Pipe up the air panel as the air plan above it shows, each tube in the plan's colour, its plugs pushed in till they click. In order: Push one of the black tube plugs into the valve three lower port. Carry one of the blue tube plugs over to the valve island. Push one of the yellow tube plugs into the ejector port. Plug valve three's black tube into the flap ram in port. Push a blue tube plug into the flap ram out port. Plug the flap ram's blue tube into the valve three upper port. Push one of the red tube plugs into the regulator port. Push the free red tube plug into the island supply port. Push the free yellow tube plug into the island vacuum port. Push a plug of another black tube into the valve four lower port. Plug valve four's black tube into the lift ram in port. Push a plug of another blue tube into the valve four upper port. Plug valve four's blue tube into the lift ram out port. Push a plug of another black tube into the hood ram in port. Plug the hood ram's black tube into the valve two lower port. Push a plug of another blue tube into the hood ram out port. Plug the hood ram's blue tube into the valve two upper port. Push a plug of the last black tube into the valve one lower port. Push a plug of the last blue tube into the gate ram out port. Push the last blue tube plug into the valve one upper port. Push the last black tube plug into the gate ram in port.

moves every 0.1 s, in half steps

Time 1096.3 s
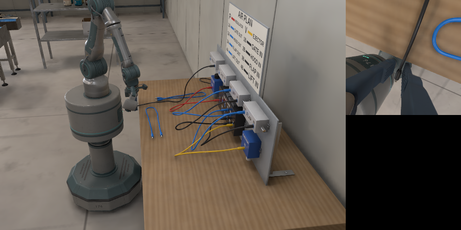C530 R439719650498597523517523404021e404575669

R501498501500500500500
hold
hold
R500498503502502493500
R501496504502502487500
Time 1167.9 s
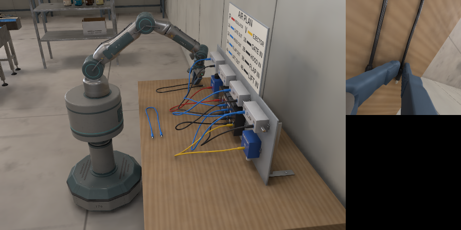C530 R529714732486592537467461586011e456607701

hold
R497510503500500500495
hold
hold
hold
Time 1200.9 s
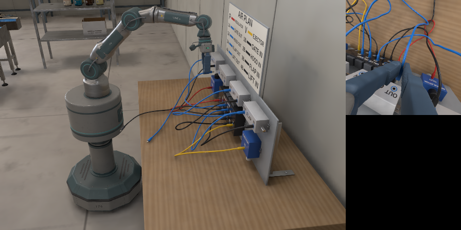C530 R539658634507597475489526596008e443595675

R506504500
hold
hold
hold
R500496503
R504496502
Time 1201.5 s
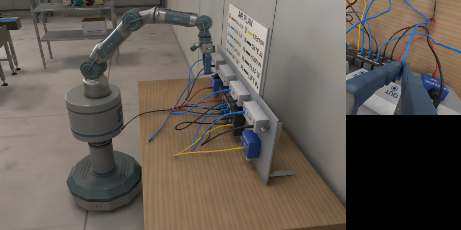C530 R540658633507597475489526596008e444596675

R507494502
R506494503
R506494503
R506494503
R508494503
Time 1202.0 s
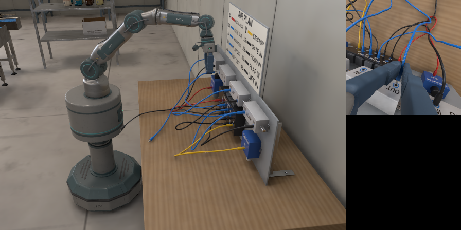C530 R543658634507597475489526596008e446598675

R508494503
R506496503
R501498501
R501500501
hold
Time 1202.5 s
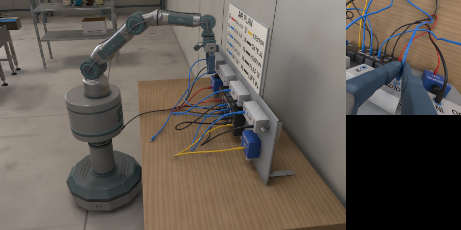C530 R545658634507597475489526596008e448600674

R501502501
R500500503
R501502501
R501500501
R501502501
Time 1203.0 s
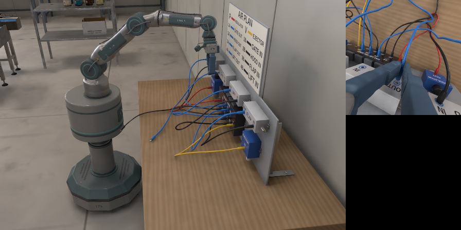C530 R545659633507597475489526596008e449601674

R500500503
R501500504
R503500503
R501502501
R496498501
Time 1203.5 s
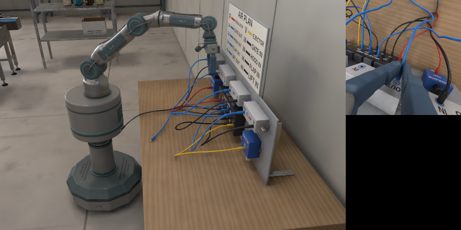C530 R546659634507596475489526596008e450602674

hold
hold
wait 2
R497496503
R500496503
R504494502
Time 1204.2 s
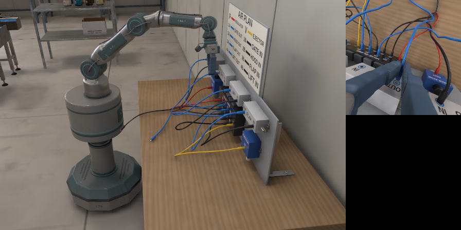C530 R546659634507597475489526596008e449602674

R506494503
R507494502
R508494503
hold
R508496503
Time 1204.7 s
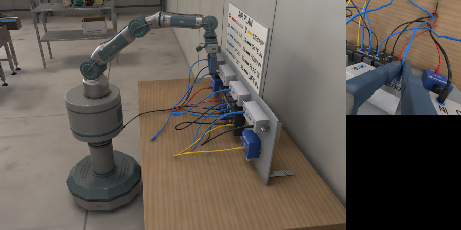C530 R547659634506597475489526596008e451604674

hold
hold
hold
R506496503
R507496502
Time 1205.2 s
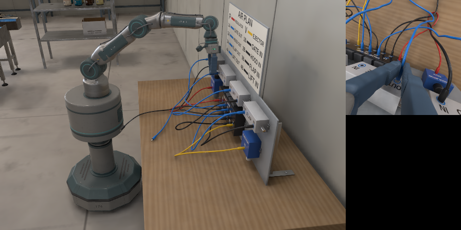C530 R547659634506597475489526596008e452605674

hold
hold
R500496503499498499509
R494496503
R493496504500500500500
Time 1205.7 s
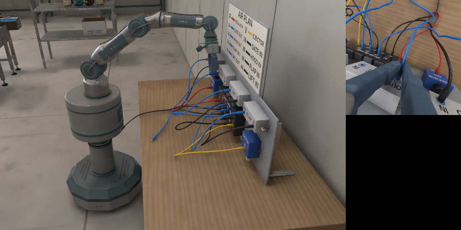C530 R547659634506596475489526596015e451604674

R491496502
R489502499
R483508496
R485508498
R490504498
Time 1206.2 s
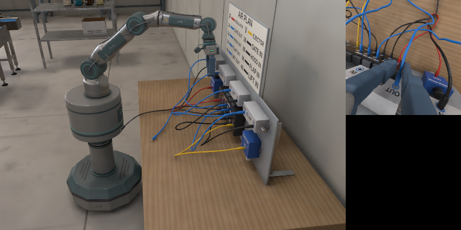C530 R544661633506597475489526596017e449601674

hold
hold
R497498503500500500483
hold
hold
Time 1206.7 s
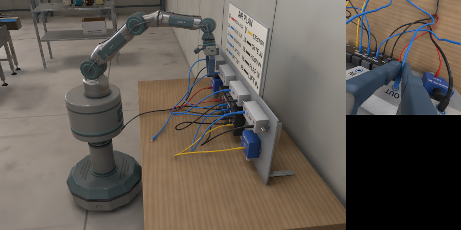C530 R544661633506597475489526596009e448601674

hold
R499498501
R501496501
R506496503
R511496503
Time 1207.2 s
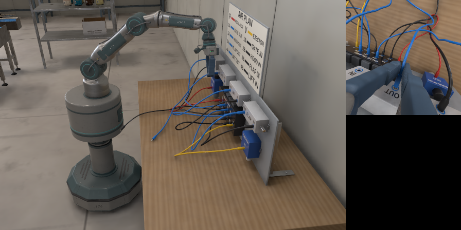C530 R544661633505597475488525596008e449601674

R515496502
R521496503
R525496504
R528498504
R531498504
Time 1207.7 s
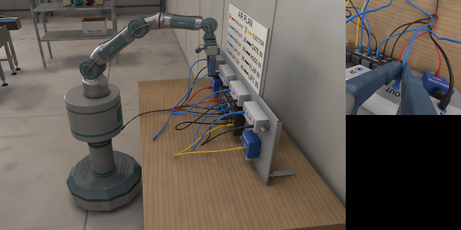C530 R546661633505597475488525596008e452605673

R528498504
hold
hold
R512498505500500497512
R500498506500500500500
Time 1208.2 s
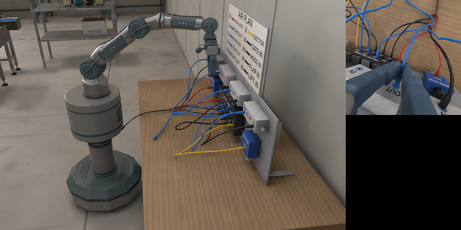C530 R546661633504597475488525596011e452606673

R497498506
R489494502
R476478503
R464466505
R449452503
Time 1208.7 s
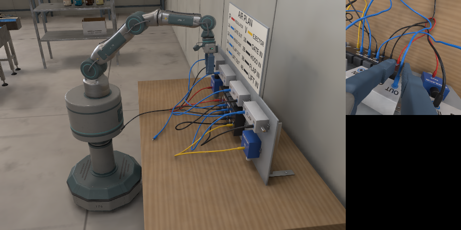C530 R541658634504597475488525596020e448600674

R431444492500502500524
R413454460503512500500
R403474428508526500500
R404490411516546499500
R407496409520564498500
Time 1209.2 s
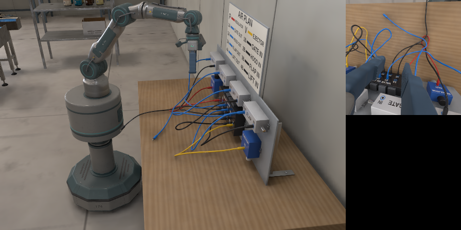C530 R518650618500598483514517598044e432588670

R410498412521574497500
R410496412522576494500
R410496412520578490500
R413498412518578484500
R415504412515576484500
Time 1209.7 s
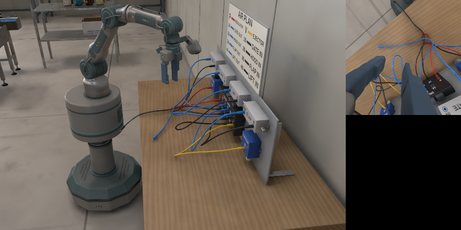C530 R495650593505600503576495564044e422587655

R417510411512576481500
R422532414508576479500
R428556423507576478500
R445584439503576476500
R464602454498576477500
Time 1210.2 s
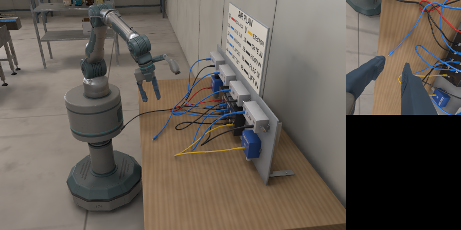C530 R477665572527596500596473497044e408584649

R483614475495572480500
R492618488492562483500
R497612497494544487500
R500598500493526493500
R501580501496512498500
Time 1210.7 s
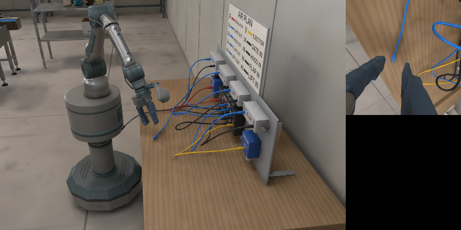C530 R476695568535592482582461458044e407585647

R500564506
R498544504
R497526503
R499510501
R499504501
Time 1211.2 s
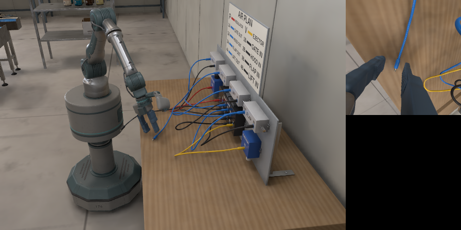C530 R476704568534592482582461458044e410588644

hold
hold
hold
R504506507499502499467
R509516510
R511520509501502499500
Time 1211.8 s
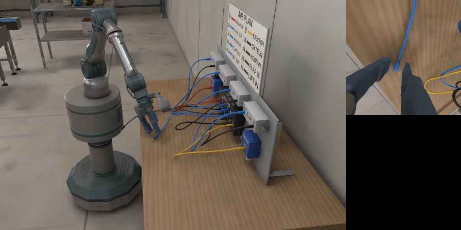C530 R477707570535592481581461457021e411589643

R507518505
R501516504
R498516504
R499514501
R499514501
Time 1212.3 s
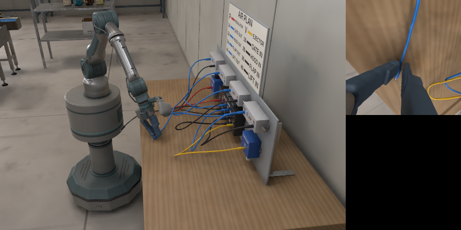C530 R478712570535592482581461457011e413591641

hold
hold
R499496501
hold
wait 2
R499500501
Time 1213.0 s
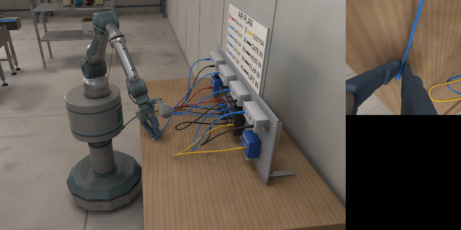C530 R478713570535592482581461457011e413591641

R499504501499502501500
R499508501
R499512501
hold
hold
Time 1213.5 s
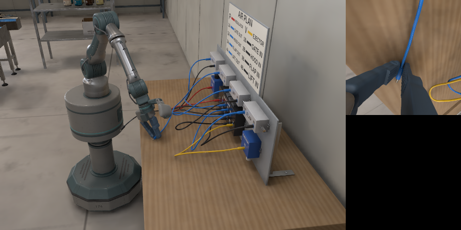C530 R478714570534592481581461456011e414592640

R499510501500500500495
hold
hold
hold
R499508501
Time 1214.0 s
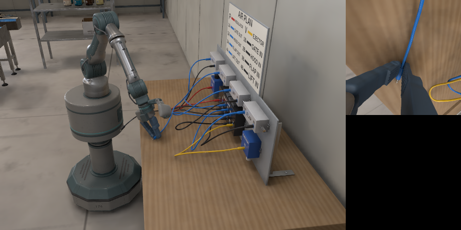C530 R478714570535592481581461456009e414592640

hold
R499502501
R499492501
R499478501
R499464501
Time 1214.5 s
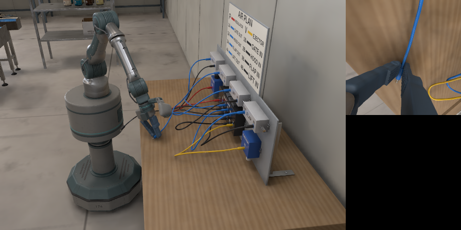C530 R478711570534592481581461456009e413591641

R497464503
R499474501
R499484501
hold
hold
hold
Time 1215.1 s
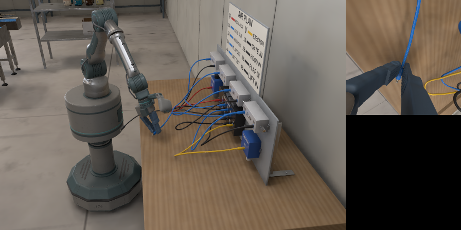C530 R478707570534592481581461456009e412589643

R484498509500502500500
R465496518501508501500
R443496527507520505500
R433498533512532508500
R429502537517538509500
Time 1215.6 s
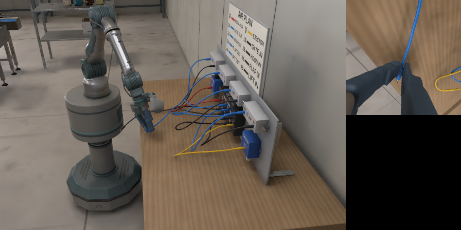C530 R467707575529594481575466443009e407585647

R428504540518540508500
R431508543522542507500
R434510546527544503500
R435514548527544497500
R441516548524540494500
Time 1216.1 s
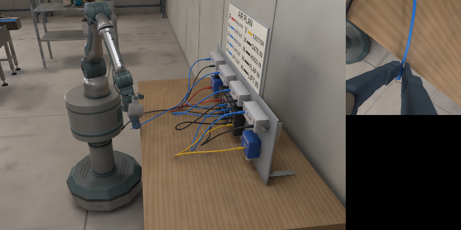C530 R449710586521598493546484413009e401581651

R454526541520530490500
R468532534515520487500
R483530523509510489500
R492522515503504494528
hold
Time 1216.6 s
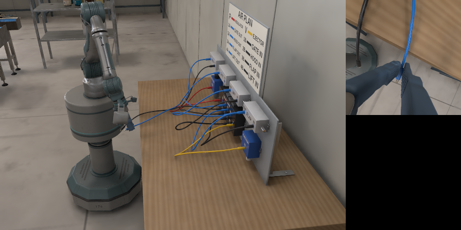C530 R442718594528596500529491405009e398582648

R497502503
hold
R499498501501500499500
hold
hold
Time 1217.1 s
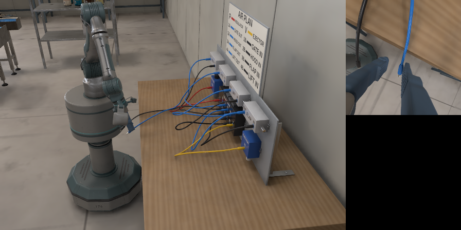C530 R442718594529596501529492405037e398582647

hold
hold
R500496497501492501500
R505496493503486500500
R506498492504482502500
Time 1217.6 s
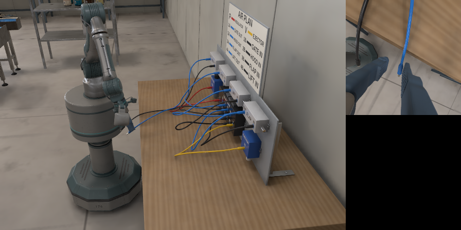C530 R443718593528596503534493406037e398583646

R502498493504484502500
R502498496501490501500
hold
hold
hold
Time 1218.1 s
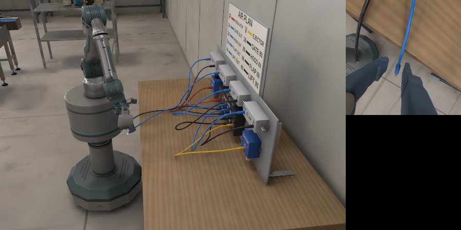C530 R443718592527596507542495409037e399584644

R501502504501498499484
R504506507503494500500
R507510510504492502500
R508510512506490503500
R507508510504492502500
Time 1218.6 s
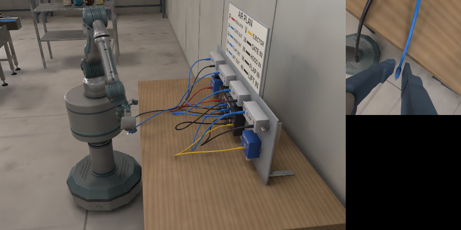C530 R445720594525596512547498412021e401586642

R505506506501494501500
R503502506
hold
hold
hold
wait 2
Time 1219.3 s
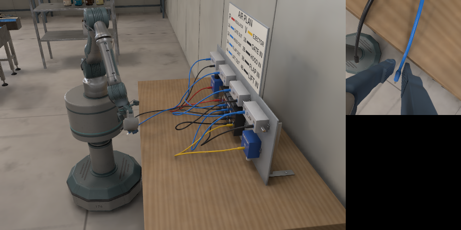C530 R446721594524596513549499413021e402587641

R496500504503500500500
R494502505503502500500
R496502504
hold
hold
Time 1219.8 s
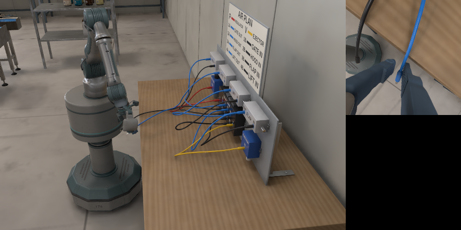C530 R445722595524596514548501413021e402587641

R499498501500500500480
hold
hold
hold
R499496501
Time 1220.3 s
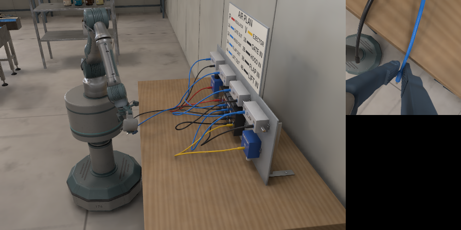C530 R445722595524596514548501413010e402587640

R496490501
R496484501
R496472501
R496462501
R499460501
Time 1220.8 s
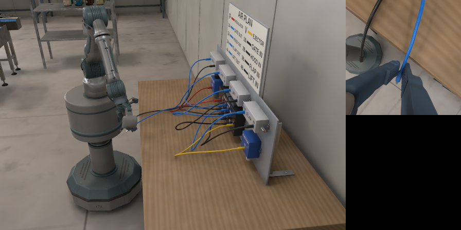C530 R445717595524596514548501413010e401585643

R501466501
R501478501
R499490501
hold
hold
hold
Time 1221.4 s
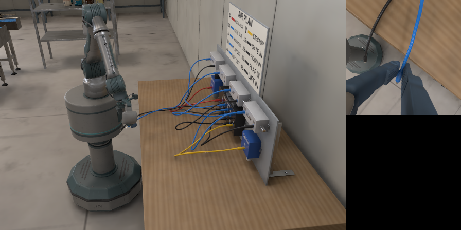C530 R445713595524596514548501413010e399583646

hold
R504478496500496500500
R513456491497488503500
R522434488492470510500
R529422485488450514500
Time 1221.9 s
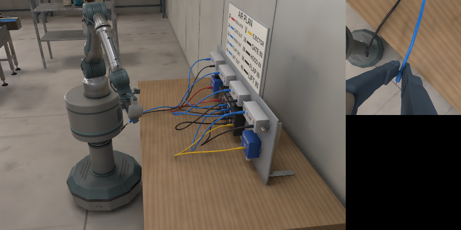C530 R449703593517598514562500422010e400582649

R535418482484438515500
R538422485484432515500
R540430491485430511500
R541438492488428508500
R541446495490428507500
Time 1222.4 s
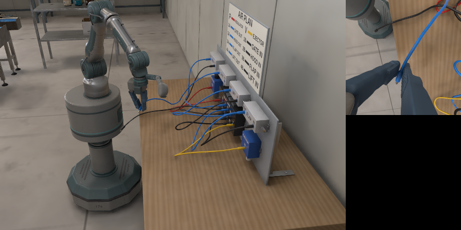C530 R460684589500600505597501476010e406581654

R543454497488428505500
R543460499490428504500
R545462502490428504500
R552466507489428502500
R558468510489428499500
